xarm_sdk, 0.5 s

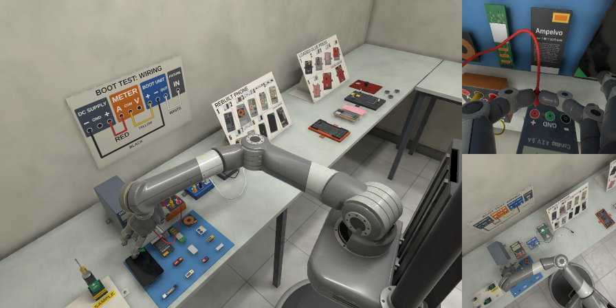R 699 223 870, 29 -18 -94, 23 97 -12, 3, tips 0 -17 159, 30 96 175, 0 9 162, -30 94 176. Base. Camera 84 592 1721, 43 -64 -63, -85 -52 -6
arm.set_servo_cartesian([699.1, 222.9, 870.1, -173.0, 18.9, 168.8])
arm.set_gripper_position(19)
arm.move_thumb(0.0, -17.3, 158.6)
arm.move_index(30.3, 96.4, 175.4)
arm.move_middle(0.0, 9.4, 161.8)
arm.move_ring(-30.3, 93.8, 176.4)
base.move(0.0, 0.0, 0.0)

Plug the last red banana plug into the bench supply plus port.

arm.set_servo_cartesian([706.0, 220.8, 870.3, -172.7, 19.3, 168.9])
arm.set_gripper_position(0)
arm.move_thumb(0.0, -3.3, 148.7)
arm.move_index(30.3, 94.4, 176.4)
arm.move_middle(0.0, -12.6, 146.8)
arm.move_ring(-30.3, 93.7, 176.3)
base.move(0.2, 0.0, 0.0)
